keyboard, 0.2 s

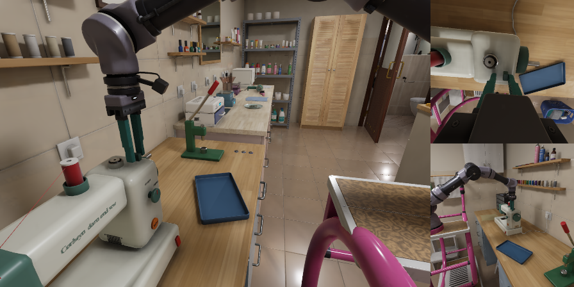R -187 207 459, 0 100 0, 26 0 97, 27. Camera 499, -1 37 93, 100 2 0

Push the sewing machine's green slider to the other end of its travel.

> a3 r11 x1
